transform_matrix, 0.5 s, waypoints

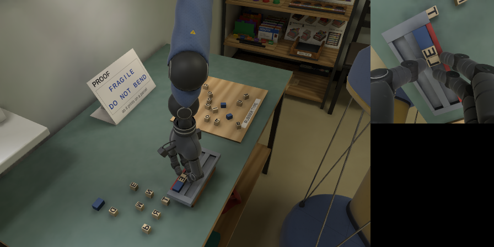R 728 14 82, 1 0 -100, 43 -90 1, 14, tips 0 -21 176, 15 21 178, -15 11 175. Camera 783 595 797, -7 -75 -66, -99 14 -4
matrix: 0.902 0.432 0.010 0.728 0.432 -0.902 -0.005 0.014 0.007 0.008 -1.000 0.082; gripper: 0.014; thumb: 0.000 -0.021 0.176; index: 0.015 0.021 0.178; middle: -0.015 0.011 0.175

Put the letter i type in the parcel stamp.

matrix: 0.901 0.433 0.007 0.727 0.433 -0.901 -0.004 0.009 0.005 0.006 -1.000 0.106; gripper: 0.019; middle: -0.015 0.018 0.177
